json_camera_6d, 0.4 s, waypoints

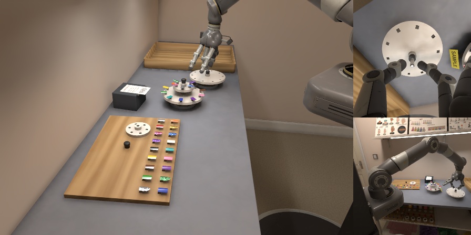R 161 -271 1408, -8 84 54, -56 41 -72, 26, tips 0 -26 176, 30 124 158, 0 23 178, -30 125 157. Base. Camera 580, 2 -87 -50
{"arm": {"position": [0.161, -0.271, 1.408], "rotation": [0.824, 0.359, -0.438, -0.561, 0.410, -0.719], "gripper": 0.026, "thumb": [0.000, -0.026, 0.176], "index": [0.030, 0.124, 0.158], "middle": [0.000, 0.023, 0.178], "ring": [-0.030, 0.125, 0.157]}, "base": [0.000, 0.000, 0.000]}

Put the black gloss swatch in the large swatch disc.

{"arm": {"position": [0.162, -0.300, 1.391], "rotation": [0.825, 0.356, -0.438, -0.559, 0.411, -0.720], "gripper": 0.026, "thumb": [0.000, -0.026, 0.176], "index": [0.030, 0.125, 0.156], "middle": [0.000, 0.023, 0.178], "ring": [-0.030, 0.124, 0.157]}, "base": [0.000, 0.000, -0.001]}
